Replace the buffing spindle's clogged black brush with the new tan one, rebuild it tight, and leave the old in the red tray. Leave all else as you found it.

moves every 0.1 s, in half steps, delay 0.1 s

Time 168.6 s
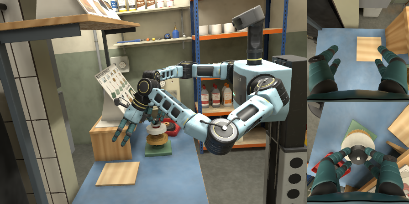C517 R493609529500600500416500445029t519477631i519522631m481523631r481477631e541560588 L461595460443582503505500600090t519553631i519447631m481447631r481553632e546584416

Rt500503501i500500501m500500501r500503501
R503500501t500501500i500496499m500496499r500503500
Rt500511495i500480491m500480492r500519492
Rt500519490i500467482m500468483r500531483
hold
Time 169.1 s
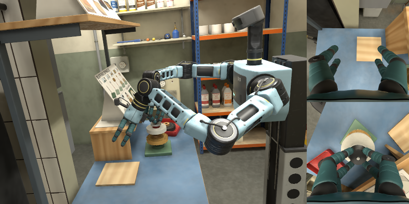C517 R493609529500600500421500439017t519484630i519517630m481517630r481484630e541560588 L461595460443582503505500600090t519553631i519447631m481447631r481553632e546584416

Ri500470484m500472485
Rt499516493i500470484m500472485r500530483
R504500503500524500500i500469483m500471484
R504500503500568500500r500531482e499492498
R504500503500606500500
R503500501500630500500
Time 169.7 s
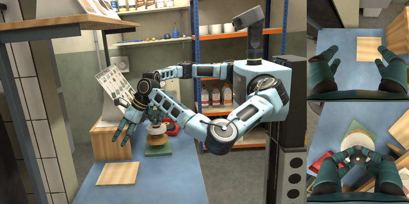C517 R493609529500600500414500449014t520486629i519516630m481515629r481485630e541560588 L460595460443582503505500600090t519553631i519447631m481447631r481553632e546584416

R503500501500640500500i500470484r500530483
R503500501500644500500
R503500501500646500500
R504500503500646500500
R504500503501646502500
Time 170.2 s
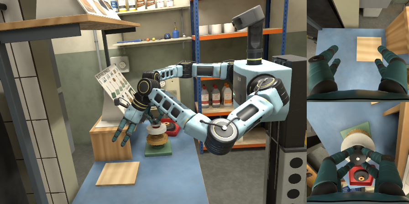C517 R493609529500600500408500540014t520486629i519516630m481515629r481484630e541559588 L461595460443582503505500600090t519553631i519447631m481447631r481553632e546584416

R504500503501644502500
R503500501501644502500
R503500501500644500500t498515493i500471484m500472485r500529483
R503500501500646500500
R504500503500646500500e500492500
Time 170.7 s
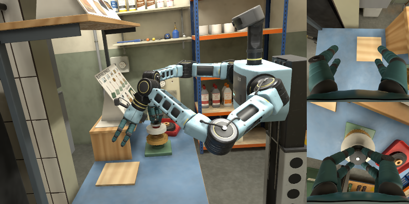C517 R493609529500600500484500599015t520485629i519516630m481515629r481484630e541559588 L461595460443582503505500600090t519553631i519447631m481447631r481553632e546584416

R504500503501646502500
R504500503501644502500
R504500503501644502500
R504500503500644500500
R504500503500646500500
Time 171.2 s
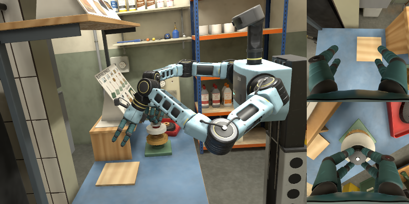C517 R493609529500600500575500566015t519485629i519516630m481515629r481484630e542557588 L460595460443582503505500600090t519553631i519447631m481447631r481553632e546584416

R504500503500646500500
R504500503500646500500
R504500503500644500500e501488497
R504500503500644500500
R504500503500644500500
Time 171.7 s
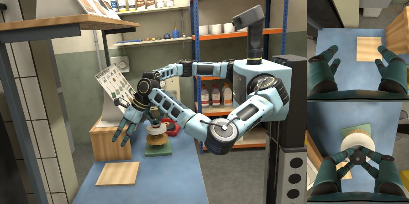C517 R493609529500600500596500471015t519485629i519516630m481515629r481484630e542557589 L460595460443582503505500600090t519553631i519447631m481447631r481553632e546584416

R504500503500644500500
R504500503500646500500
R504500503500646500500
R504500503500646500500
R504500503499622498500t500508497i500485494m500485494r500516493
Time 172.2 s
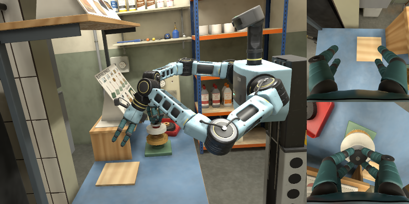C517 R493609529500600500527500404015t519485629i519516630m481515630r481484630e542555588 L460595459443582503505500600090t519553631i519447631m481447631r481553632e546584416

R504500503499580498500t500499500i500499500m500499500r500499500
R504500503500518500500t500498500i500502500m500502500r500498500
R504500503500452500500t500496500i500503500m500503500r500496500
R504500503500402500500t499492501i500507500m500507500r500492501
R503502501500374500500t499490501i500508500m500509500r500491500
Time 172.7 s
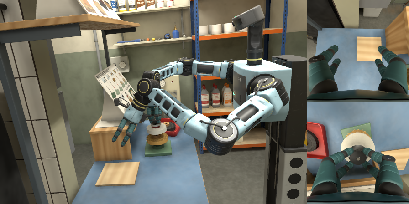C517 R493609529500600500484500401021t519482629i519519630m481518630r481482630e542554588 L461595460443582503505500600090t519553631i519447631m481447631r481553632e546584416

R504502500500364500500t499493502i500508501m500510501r500493501
R503500501500360500500t500497501i500504500m500505500
R502500499500360500500
R502502499500360500500m500499500
R502502499500360500500
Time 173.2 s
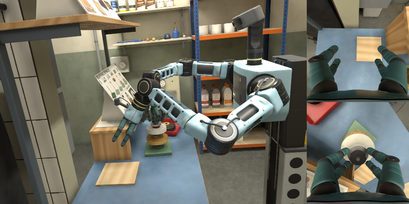C517 R493609529500600500569500427038t519473631i519527631m481528631r481473631e542556588 L461595460443582503505500600090t519553631i519447631m481447631r481553632e546584416

R503502501500360500500
R503500501500358500500
R503500501501358502500
R503500501498358501500
R503502501498360501500
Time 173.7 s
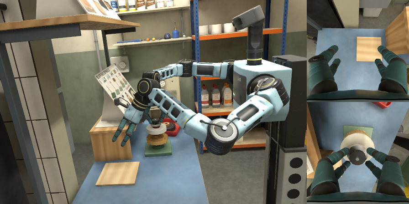C517 R493609529500600500599499517038t519473631i519527630m481527631r481473631e542557588 L461595460443582503505500600090t519553631i519447631m481447631r481553632e546584416

R503502501498360501500e502496503
R503502501500360500500
R501500502500360500500
R501500502500360500500
R501500502498358501500
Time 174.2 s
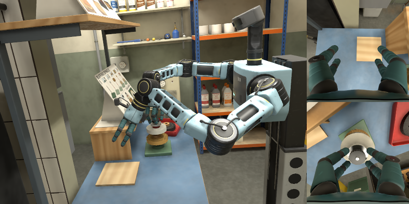C517 R493609529500600500541500591038t519473631i519527630m481527631r481473631e542557588 L461595460443582503505500600090t519553631i519447631m481447631r481553632e546584416

R503500501498358501500
R503500501498358501500
R503502501500360500500
R502502499500360500500
R502502499500360500500
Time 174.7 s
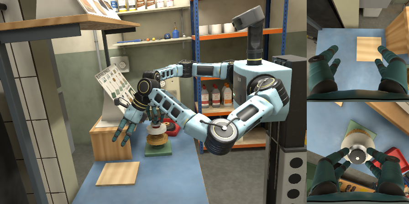C517 R493609529500600500447500585038t519473631i519527630m481527631r481473631e542558589 L461595460443582503505500600090t519553631i519447631m481447631r481553632e546584416

R503502501500360500500
R503500501500360500500
R503500501500382500500t500511500i500489500m500489500r500511500
R503500501500420500500
Rt500502500i500498500m500499500r500502500
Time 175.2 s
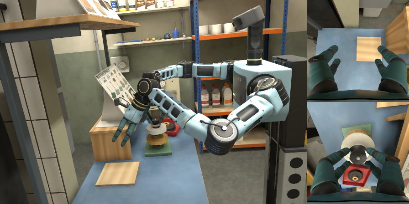C517 R493609529500600500400500506034t519475631i519526631m481525631r481475631e541559588 L461595460443582503505500600090t519553631i519447631m481447631r481553632e546584416

Rt500506497i500489496m500488496r500512496
R503502501t500516493i500475489m500475489r500524489
Rt500524489i500464481m500464480r500535480
Rt500522489i500466481
Rt499516493i500474487m500475487r500522488
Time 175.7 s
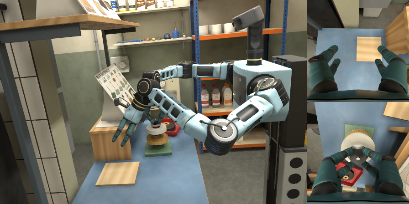C517 R493609529500600500401500488018t519484629i519518630m481516630r481486629e541560588 L460595460443582503505500600090t519553631i519447631m481447631r481553632e546584416

Rt499514495i500476489m500479490r500519491
R502500499500522500500t499517493i500471486m500475487r500523488
R502500499500564500500t499520491i500469483m500472484r500526485
R503500501500604500500
R503500501500628500500t499514494i500476489m500480490r500518491
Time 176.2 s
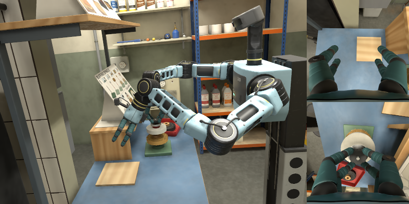C517 R493609530500600500400500500018t520484629i519518630m481514629r481487629e541560588 L461595460443582503505500600090t519553631i519447631m481447631r481553632e546584416

R503500501500638500500t499515494r500519491
R503500501501640502500t499517493i500473487m500477488r500522489
R503500501501642502500t499519491i500470484m500474485r500525486e499492498
R501500502500642500500
R501500502500642500500
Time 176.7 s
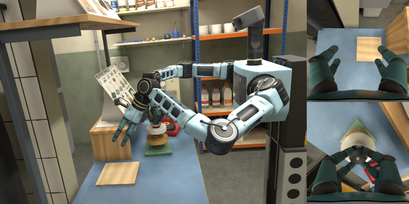C517 R493609529500600500440500580018t520484629i519518630m481514629r481487629e542559589 L461595460443582503505500600090t519553631i519447631m481447631r481553632e546584416

R501500502500642500500m500474486
R501500502500642500500
R501500502500642500500
R500500504500642500500
R500500504502642499500
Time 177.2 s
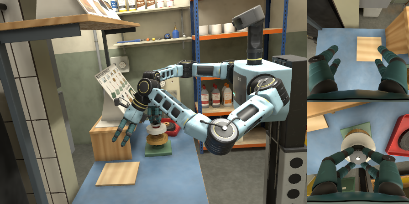C517 R493609529500600499533500594018t520484629i519517630m481514629r481487629e542558589 L461595459443582503505500600090t519553631i519447631m481447631r481553632e546584416

R500500504502632499500
R500500504502612499500e500490496
R503500505500582500500i501471485m501475486r501524487
hold
R503500505500522500500
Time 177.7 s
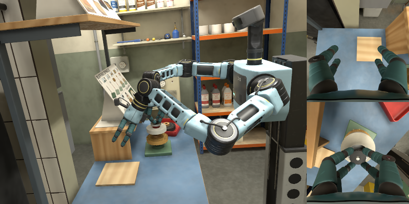C517 R493609529500600500593500538018t520484629i519517630m481514629r481487629e542557588 L461595459443582503505500600090t519553631i519447631m481447631r481553632e546584416

hold
hold
hold
hold
R503500505500522500500
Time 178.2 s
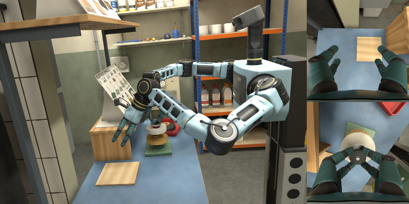C517 R493609529500600500596500529017t520484629i519517630m481514629r481486629e542557588 L460595459443582503505500600090t519553631i519447631m481447631r481553632e546584416

R503500505500544500500
R503500505500560500500
R503500505500568500500i501471484m501475486r501524487
R503500505502570499500i501472484m501475486r501524487
R503500505502568499500t498518492i501472485m501475487r501524488
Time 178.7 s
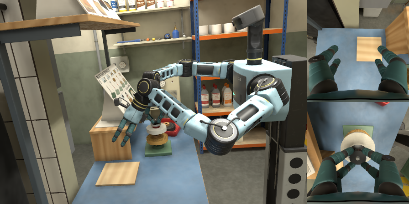C517 R493609529500600500600500497017t520484629i519517629m481514629r481486629e542557589 L460595459443582503505500600090t519553631i519447631m481447631r481553632e546584416

R503500505500550500500m500474485r500526485
R504500507500530500500m500476486r500524486
Rm500477487r500522487
hold
Rt499521491i500470484m500476487r500522487
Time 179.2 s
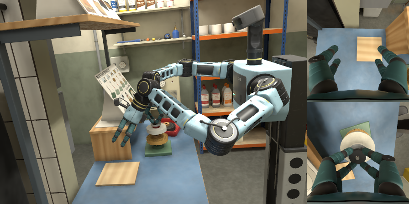C517 R493609528500600500596500473019t519482630i519517629m481512628r481489628e542556588 L460595459443582503505500600090t519553631i519447631m481447631r481553632e546584416

hold
Rt499517493i500476488m500481490r500518490
Rt500506498i500492497m500493497r500506497
Rt500499500i500501500m500501500r500499500
Rt500497500i500503500m500503500r500497500
R503500510t499496500i500505500m500505500r500495500
Rt499486501i500514501m500518502r500480502
Rt499484501i500516501m500518502r500475502
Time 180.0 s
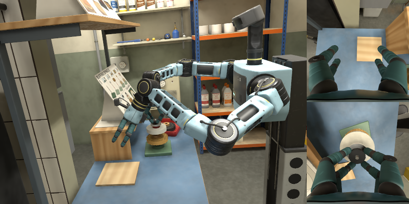C517 R493609528500600500596500472028t520477630i519521630m481516629r481486629e542556588 L460595459443582503505500600090t519553631i519447631m481447631r481553632e546584416

Rt499488501i500511501m500514502r500474501
Rt499498500i500504500r500489500
Rr500499500
Rt500503500r500504501
R503500501m500501500
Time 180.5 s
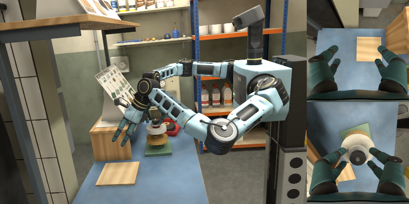C517 R493609530500600500596500471052t518466631i519533631m481532631r481464631e542556589 L460595460443582503505500600090t519553631i519447631m481447631r481553632e546584416

R503496501
R503480501
R503464501t500494500i500506500m500507500r500495500
R503458501500494500500t500490500i500510500m500510500r500491500
R503462501500486500500
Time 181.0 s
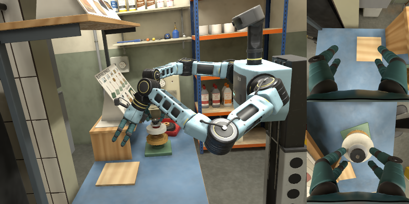C517 R493606530500600500596500471055t519464631i519535631m481535631r481464631e542555588 L461595460443582503505500600090t519553631i519447631m481447631r481553632e546584416

R505466502501472502500m500506500
R508466502500462504500
R516464505499456510500
R524462510498454513500
R537460513496458521500
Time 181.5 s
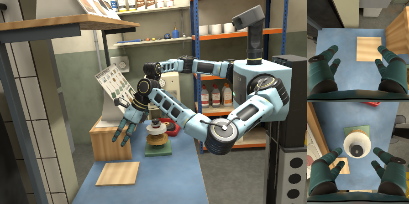C517 R494598530497600499600503492069t519457631i519543631m481543631r481458631e543552589 L460595460443582503505500600090t519553631i519447631m481447631r481553632e546584416

R552462519494464526500
R566466523492474534500
R572470526489484538500
R566478523489492534500
R554486518491496525500
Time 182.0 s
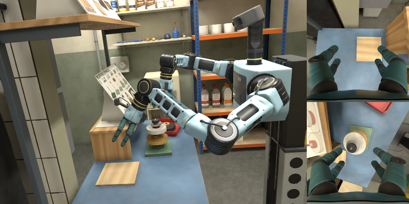C517 R505591534476597492596525512070t519457631i519543631m481543631r481458631e550550604 L461595460443582503505500600090t519553631i519447631m481447631r481553632e546584416

R534492511494498515500
R518498504497500506500
hold
hold
hold
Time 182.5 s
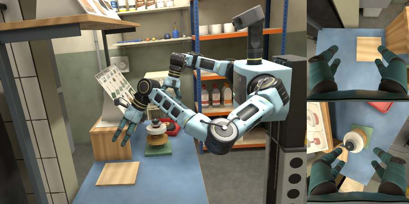C517 R510589535467594489593534512070t519457631i519543631m481543631r481458631e555550612 L461595460443582503505500600090t519553631i519447631m481447631r481553632e546584416

hold
hold
hold
hold
hold
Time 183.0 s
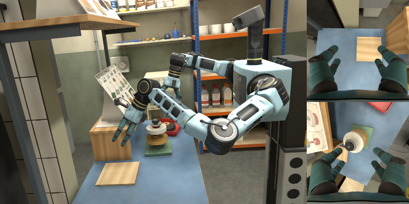C517 R510589535468594489593534512070t519457631i519543631m481543631r481458631e555550612 L461595460443582503505500600090t519553631i519447631m481447631r481553632e546584416

hold
hold
hold
hold
hold
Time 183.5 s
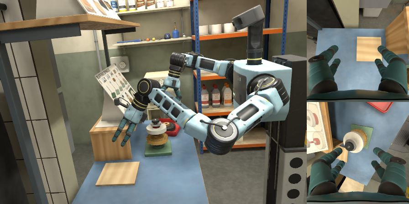C517 R510589535468594489593534512070t519457631i519543631m481543631r481458631e555550612 L461595460443582503505500600090t519553631i519447631m481447631r481553632e546584416

done
